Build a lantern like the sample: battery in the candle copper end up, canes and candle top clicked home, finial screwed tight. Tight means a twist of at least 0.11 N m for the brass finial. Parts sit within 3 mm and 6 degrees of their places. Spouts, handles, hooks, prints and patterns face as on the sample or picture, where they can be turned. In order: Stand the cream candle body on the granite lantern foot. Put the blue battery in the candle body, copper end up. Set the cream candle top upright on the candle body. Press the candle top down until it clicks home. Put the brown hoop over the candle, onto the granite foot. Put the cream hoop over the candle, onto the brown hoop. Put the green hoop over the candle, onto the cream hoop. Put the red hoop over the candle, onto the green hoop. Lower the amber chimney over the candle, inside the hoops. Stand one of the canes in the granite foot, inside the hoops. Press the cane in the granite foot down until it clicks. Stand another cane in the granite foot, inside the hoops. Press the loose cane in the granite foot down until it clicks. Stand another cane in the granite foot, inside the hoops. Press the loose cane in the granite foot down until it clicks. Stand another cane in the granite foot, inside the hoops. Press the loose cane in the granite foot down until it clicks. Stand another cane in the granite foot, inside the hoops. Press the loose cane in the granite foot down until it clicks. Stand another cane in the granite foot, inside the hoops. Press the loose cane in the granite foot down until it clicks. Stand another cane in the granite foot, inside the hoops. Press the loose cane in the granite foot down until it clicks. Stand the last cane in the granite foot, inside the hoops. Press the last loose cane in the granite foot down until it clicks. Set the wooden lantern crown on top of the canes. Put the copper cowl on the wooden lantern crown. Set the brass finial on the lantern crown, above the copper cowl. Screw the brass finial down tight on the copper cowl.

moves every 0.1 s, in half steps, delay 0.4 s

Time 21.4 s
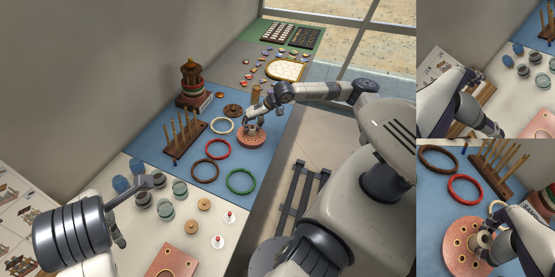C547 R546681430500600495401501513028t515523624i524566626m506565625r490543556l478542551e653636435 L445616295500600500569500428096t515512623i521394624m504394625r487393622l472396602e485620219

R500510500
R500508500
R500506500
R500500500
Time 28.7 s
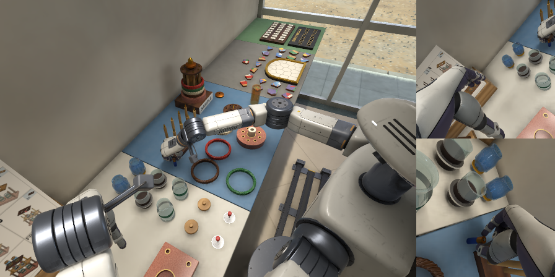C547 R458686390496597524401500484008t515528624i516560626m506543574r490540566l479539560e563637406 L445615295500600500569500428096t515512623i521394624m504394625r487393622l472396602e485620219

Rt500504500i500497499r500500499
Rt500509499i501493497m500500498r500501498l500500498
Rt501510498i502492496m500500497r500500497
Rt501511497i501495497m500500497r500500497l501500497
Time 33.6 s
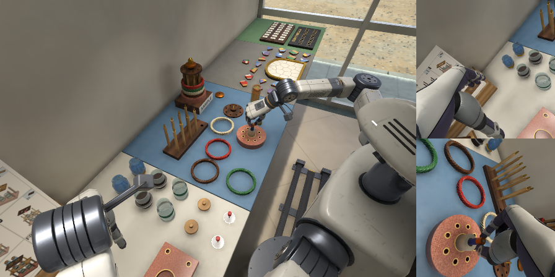C547 R546674430496597526401500484005t515529624i516553625m506545563r490543556l478541551e652632436 L445615295500600500569500428096t515512623i521394624m504394625r487393622l472396602e485620219

R500512500
R500512500
R500512500
R500512500
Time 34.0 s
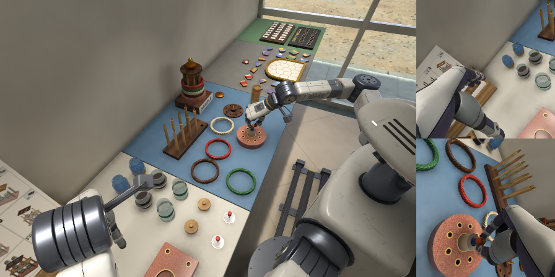C547 R546676430496597526401500483005t515529624i516553625m506545563r490543556l478541551e652633436 L445615295500600500569500428096t515512623i521394624m504394625r487393622l472396602e485620219

R500512500
hold
R500500500
hold
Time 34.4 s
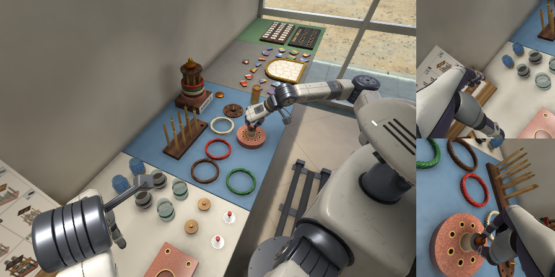C547 R546678430496597526401500483005t515529624i516553625m506545563r490543556l478541551e652634436 L445615295500600500569500428096t515512623i521394624m504394625r487393622l472396602e485620219

hold
hold
hold
hold
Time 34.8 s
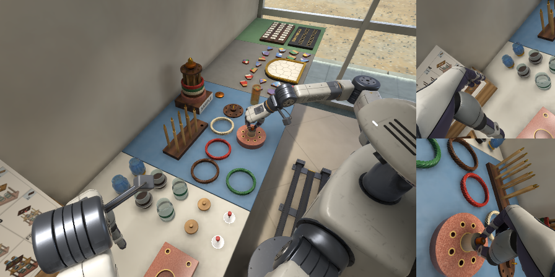C547 R545678430496597526401500483005t515529624i516552625m507545563r490543556l478541551e652634436 L445616295500600500569500428096t515512623i521394624m504394625r487393622l472396602e485620219

R500498500t501505499i501496498
R500496500t499500500i500501500
R500488500t500498500i500502500
R500482500t500496500i499503500
R500478500t500493500i498512500m500500502r500499502l500499502
R500480500t500496500i499512500m500497504r500500504l501497503
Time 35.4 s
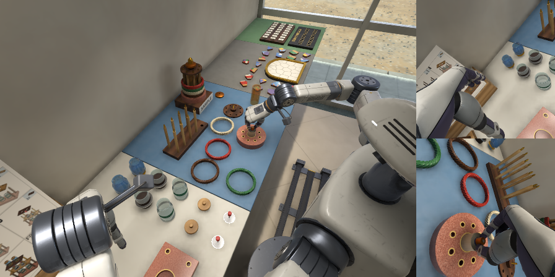C547 R546678430496597526401500484005t515529624i517553625m507545563r490543556l478541551e652634436 L445615295500600500569500428096t515512623i521394624m504394625r487393622l472396602e485620219

R500486500t500501500i499508500m500499507r500499503l500499505
Rt500505501i500503500m500500504r500498506l500499503
Rm500500503r500498505l500500502
Rm500500502r500499505l501500502
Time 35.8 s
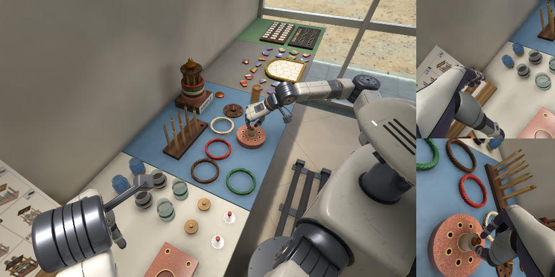C547 R546674430496597526401500484016t515523624i515563625m507544565r490542558l478540553e652632436 L445615295500600500569500428096t515512623i521394624m504394625r487393622l472396602e485620219

Rt500501500r500500502
Rt500499500i500502500m500500502
Rt500491501i500511502m499500512
Rt499477502i501524502m498510535
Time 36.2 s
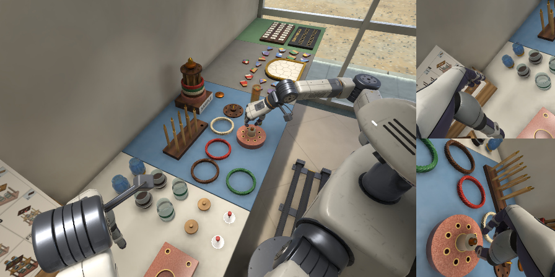C547 R546674430496597526401500484013t515527625i515566625m507543569r490540564l478539556e652632436 L445615295500600500569500428096t515512623i521394624m504394625r487393622l472396602e485620219

Rt500467499i504532499m498539550r500500501l500500501
Rt500470497i508526497m498560540l500500502
Ri507516497m501548519
Rm502530503
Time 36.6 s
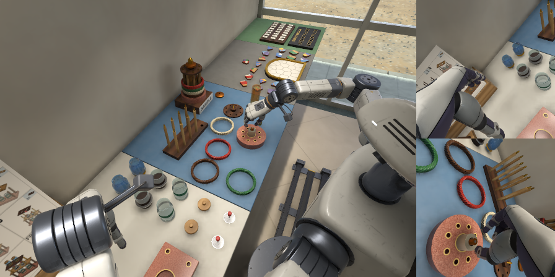C547 R546674430496597526401500484028t515518626i515579628m506542585r490540565l479539557e652632436 L445615295500600500569500428096t515512623i521394624m504394625r487393622l472396602e485620219

hold
hold
hold
R505496511503492500500t500511501i500488500m500488499
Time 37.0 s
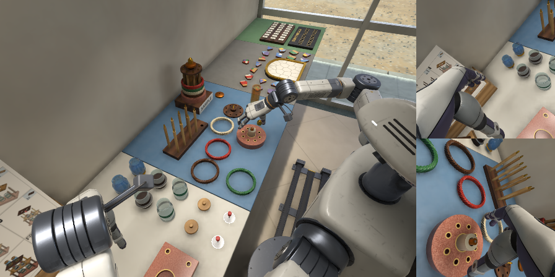C547 R546674430496597526401500484096t515489623i523605625m505601626r490540566l479539559e652632436 L445615295500600500569500428096t515512623i521394624m504394625r487393622l472396602e485620219

R514492527506484501500
R530494555512468503500t500514501i500489500m500489500
R542500576516454506500t500512500i501489500m500487500
R552508593517446507500t500512500i500494500m500488500
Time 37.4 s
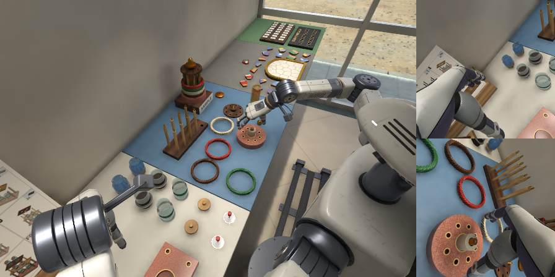C547 R546673431495596527402501480089t515494624i523597626m506600625r490540566l479539559e652632436 L444616295500600500569500428096t515512623i521394624m504394625r487393622l472396602e485620219

R554512596517442510500t500505500i500495500m500495500
R555516598518440512500t500500499i500500499
R556518602518440514500t500503500i500497500m500498500
R556522605516438516500t500502500i500497500
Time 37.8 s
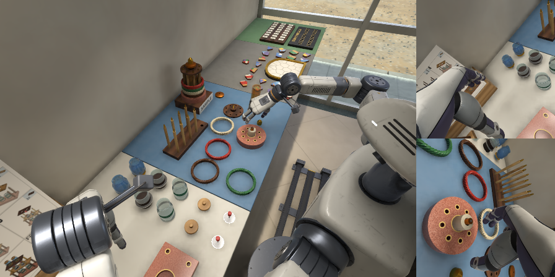C547 R553673444484593532410500456063t515508625i524586625m506586625r490540566l479539559e661633432 L445615295500600500569500428096t515512623i521394624m504394625r487393622l472396602e485620219

R555526604514438517500t500505500i500497500e475512510
R552528600513440518500t500501500i500499500e456516517
R548528594510446517500e438522520
R534528569508460514500t500499500e441522518
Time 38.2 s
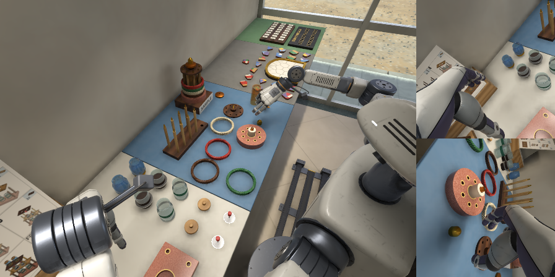C547 R564677467459586530440500420057t515511624i524583625m506583625r490540566l479539559e665636431 L445615295500600500569500428096t515512623i521394624m504394625r487393622l472396602e485620219

R521526544504474509500e454512511
R510516520
R503506508502496499500
hold
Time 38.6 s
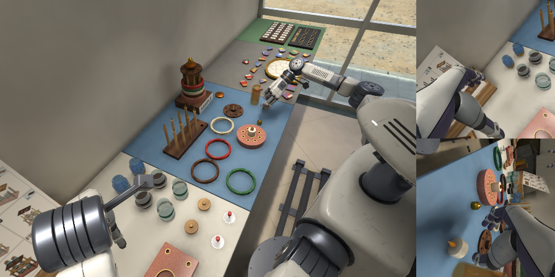C547 R572681482442579519467499406055t515512624i524582625m506583625r490540566l479539559e655640434 L445615295500600500569500428096t515512623i521394624m504394625r487393622l472396602e485620219

hold
R499512498500502500500t500505500i500495500m500495500
R497524500
R497536500500502500500t500505500i500495500m500495500
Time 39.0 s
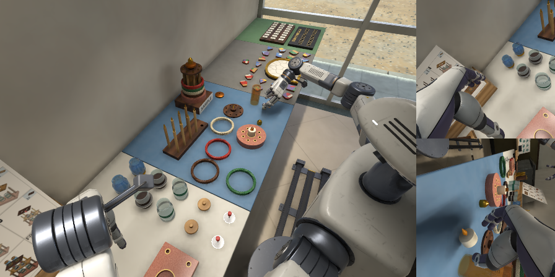C547 R573683484440578517472500404056t515512624i524582625m506583625r490540566l479539559e651641435 L445616295500600500569500428096t515512623i521394624m504394625r487393622l472396602e485620219

R497536500t500504500i500495500m500495500
R500532500500502500500t500504500m500495500
R500520500i500496500m500495500
R500510500t500504500i500496500m500495500
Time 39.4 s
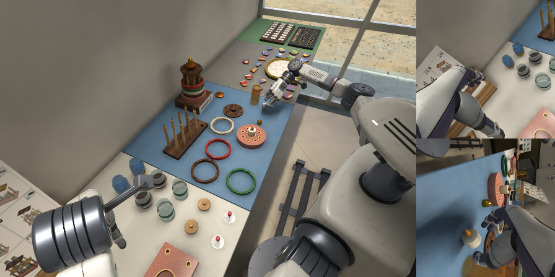C547 R573687484441578518471500404046t515516624i524577625m506578625r490540566l479539559e651642435 L445615295500600500569500428096t515512623i521394624m504394625r487393622l472396602e485620219

Rt500504500i500496500m500495500
R500500500t500504500i500496500m500495500
Rt500504500i500496500m500495500
Rt500499500i500496500m500501500
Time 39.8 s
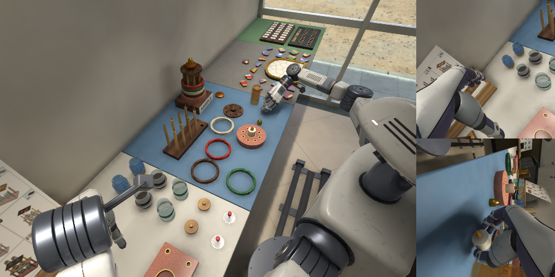C547 R573692484441578518470500405037t515520624i524572625m506572625r490540566l479539559e651644435 L445615295500600500569500428096t515512623i521394624m504394625r487393622l472396602e485620219

Rt500503499i500499500m500499499
Rt500510498i500498499m500496498r500500498l500500499
Rt501516497i499496499m500493498r500500497l501500497
Rt501515497i499494499m500493498
Ri499493499m500492498r500500497l501501497
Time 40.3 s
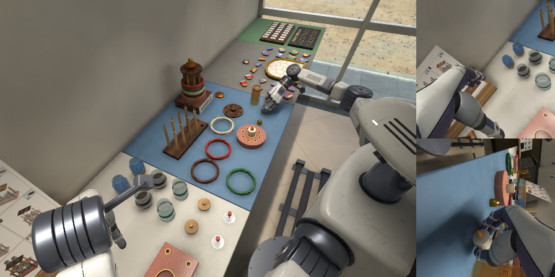C547 R573692484441578518470500405033t515521625i524568625m506569626r490540566l479539559e651644435 L445615295500600500569500428096t515512623i521394624m504394625r487393622l472396602e485620219

Rr500500497
R499494498500502497500i499493498l500500498
R497484492499504496500r500500497l500500498
R489474481494510485500
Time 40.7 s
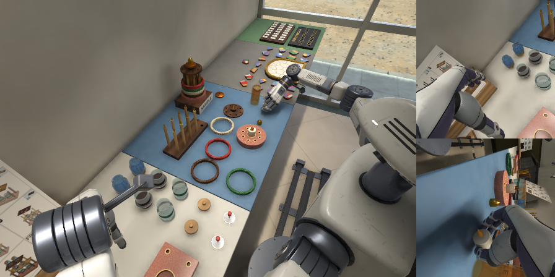C547 R573692484441578518470500405030t515524624i523569625m506569625r490540563l479539557e651644435 L445615295500600500569500428096t515512623i521394624m504394625r487393622l472396602e485620219

R478468462489518471500r500501497l500501498
R464464447483526458500
R461464439479530454500
R460466438473532453500r499501498l500501499e465470513
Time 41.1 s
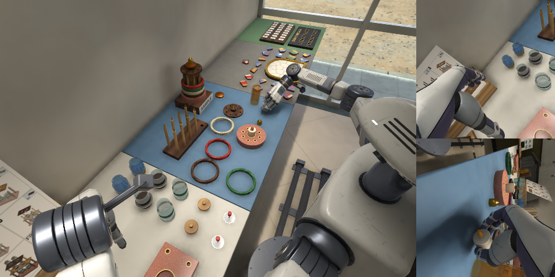C547 R572690483443580519468500405030t515524624i523568625m506568625r490540560l479540554e652643435 L445615295500600500569500428096t515512623i521394624m504394625r487393622l472396602e485620219

R460470438471534452500e453472514
R461474439467534454500e446476514
R460476438464534457500r500502499l500500499e442482512
R461476439463534458500e444486508
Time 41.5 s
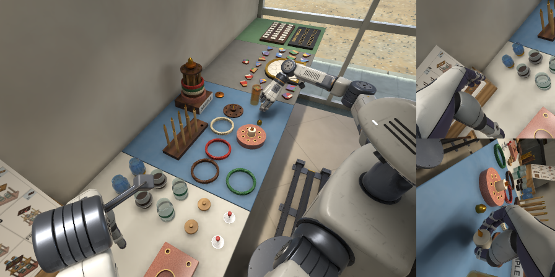C547 R567684473471594516452500412030t515524624i523568625m506568625r490541558l479541552e649637436 L445616295500600500569500428096t515512623i521394624m504394625r487393622l472396602e485620219

R463476441459534460500e441492508
R464480442459534463500e449496504
R464484442456534465500
R465486444455532468500
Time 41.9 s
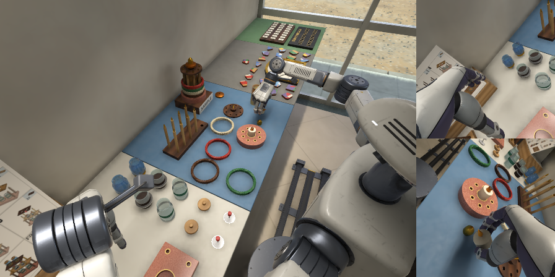C547 R560679460503600497433500426030t515524624i523568625m506568625r490543556l478542551e638633438 L445616295500600500569500428096t515512623i521394624m504394625r487393622l472396602e485620219

R466488443452532471500
R469490443453532475500
R472494447454532477500
R477500455461526484500e506518498
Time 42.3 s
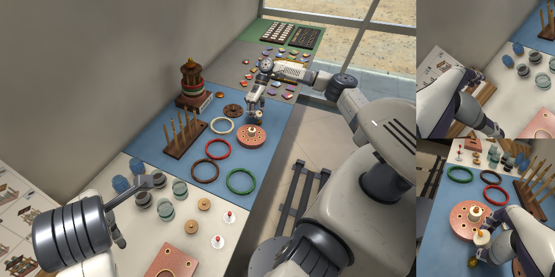C547 R553674445525589461416500445030t515524624i523568625m506568625r490543556l478542551e629634439 L445616295500600500569500428096t515512623i521394624m504394625r487393622l472396602e485620219

R482506468472518488500
R492506481484512494500
hold
R500500500
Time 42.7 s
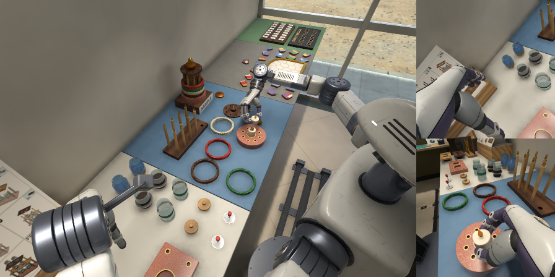C547 R548672435527570434407500462030t515524624i523568625m506568625r490543556l478542551e627638438 L445615295500600500569500428096t515512623i521394624m504394625r487393622l472396602e485620219

R500500500500500500500
hold
R500502500
R503504500502500503500
